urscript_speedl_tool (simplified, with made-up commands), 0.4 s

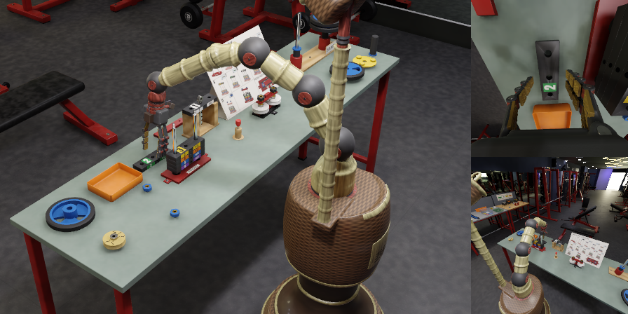R -308 1410 2091, -10 99 -14, 79 0 -62, 75. Base. Camera 1463, 1 57 82, 100 -1 0

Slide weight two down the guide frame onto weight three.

speedl(in_tool([0.000, 0.000, 0.060, -0.01, 0.01, 0.00]), a=5)
rq_move(142)
set_base([0.000, 0.000, 0.000])
